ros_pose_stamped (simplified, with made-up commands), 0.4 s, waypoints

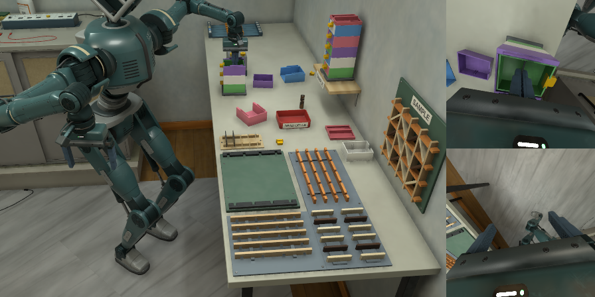R 343 -488 246, 0 0 -100, -90 -43 -1, 110. L 259 476 137, -1 0 -100, -86 -52 1, 2. Base. Camera 1127 -1093 960, -42 69 -59, 86 51 -1
right_pose: {position: {x: 0.3433, y: -0.4883, z: 0.2462}, orientation: {x: -0.845, y: 0.535, z: -0.001, w: 0.003}}
right_gripper: {position: 0.1100}
left_pose: {position: {x: 0.2588, y: 0.4757, z: 0.1365}, orientation: {x: 0.871, y: -0.491, z: -0.002, w: 0.003}}
left_gripper: {position: 0.0016}
base: {forward: 0.0000, left: 0.0000, turn_left: 0.000}

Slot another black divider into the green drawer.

left_pose: {position: {x: 0.2591, y: 0.4754, z: 0.1366}, orientation: {x: 0.871, y: -0.491, z: -0.001, w: 0.003}}
left_gripper: {position: 0.0136}
base: {forward: 0.0000, left: 0.0001, turn_left: 0.000}
